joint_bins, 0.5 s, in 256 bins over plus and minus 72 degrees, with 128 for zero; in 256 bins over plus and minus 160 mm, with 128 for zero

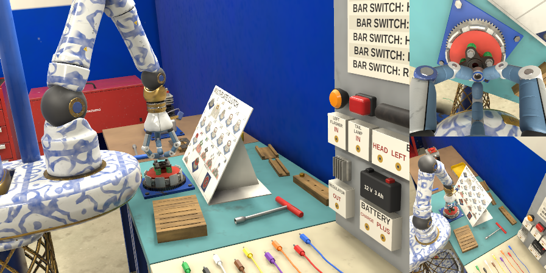R joints -36 22 -2 135 2 24 126, 317 181 900, -2 -1 -100, -5 -100 1, 18, tips 0 -17 132, 14 9 132, -16 8 132. Torso joints 576. Base. Camera 104 -1188 1355, 24 93 -28, 96 -28 -9

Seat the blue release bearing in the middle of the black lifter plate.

126 130 128 128 128 126 129 6 128 128 128 128 128 128 129 128 128 128 128 128 128
